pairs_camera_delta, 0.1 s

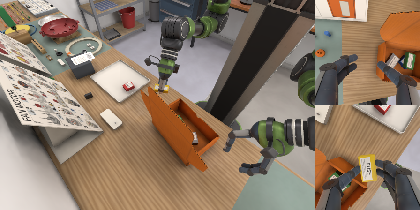R 18 -78 643, -13 56 82, 19 -79 58, 31, tips 0 -23 145, 12 24 147, -12 25 146. L 231 153 429, -42 66 63, -59 -72 36, 46, tips 0 32 145, 12 -31 147, -12 -32 147. Base. Camera 1391, 1 -59 -80

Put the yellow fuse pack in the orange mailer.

R: position x=+48 y=+53 z=-41 rotation rx=-0.5 ry=-2.9 rz=-4.7 grip=-14 thumb thumb_x=+0 thumb_y=+15 thumb_z=-5 index index_x=+0 index_y=-16 index_z=-5 middle middle_x=+0 middle_y=-12 middle_z=-3 | L: position x=+0 y=+0 z=+0 grip=+1 thumb thumb_x=+0 thumb_y=+1 thumb_z=+0 index index_x=+0 index_y=+0 index_z=+0 middle middle_x=+0 middle_y=+0 middle_z=+0 | base forward=+0 left=+0 turn_left=+0.0
